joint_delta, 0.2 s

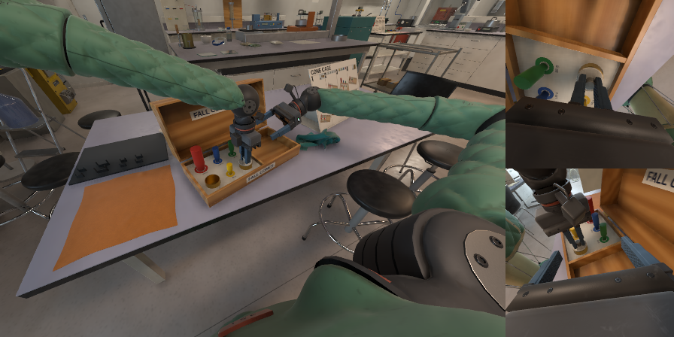R joints 103 86 -106 119 155 -56 -79, 601 -358 142, 5 93 -36, 100 -6 0, 110. L joints 117 1 -111 106 112 -65 16, 562 -252 68, 0 1 -100, -98 -19 -1, 16. Torso joints 449. Base. Head -29 43. Camera 132 -47 463, 64 -35 -68, -48 -88 0

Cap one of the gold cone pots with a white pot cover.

L498499499500498502502485 B500500500
